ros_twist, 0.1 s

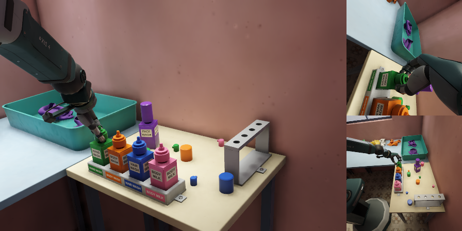R 505 307 914, 31 -17 -94, 51 86 1, 31, tips 15 24 124, 24 69 126, 6 70 125. Base. Camera 7 -395 1269, 71 61 -35, 63 -78 -7

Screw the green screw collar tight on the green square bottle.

twist: {linear: {x: 0.007, y: -0.001, z: 0.001}, angular: {x: 0.82, y: 0.81, z: -1.62}}
gripper: {position: 0.015}
thumb: {thumb_x: 0.002, thumb_y: -0.021, thumb_z: 0.007}
index: {index_x: 0.000, index_y: 0.013, index_z: 0.006}
middle: {middle_x: 0.001, middle_y: 0.016, middle_z: 0.005}
cmd_vel: {linear: {x: 0.000, y: 0.000}, angular: {z: 0.00}}
